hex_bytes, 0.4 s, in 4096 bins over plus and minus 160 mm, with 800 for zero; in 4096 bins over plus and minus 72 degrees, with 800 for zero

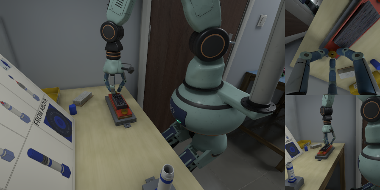R -114 279 583, 0 100 -1, -85 0 -52, 26, tips 0 -21 146, 18 11 147, -18 11 146. Base. Camera 337, 3 45 89, 100 -7 0

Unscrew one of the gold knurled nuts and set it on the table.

8008008008067FAD82D0D800800800800800800800800800800800800
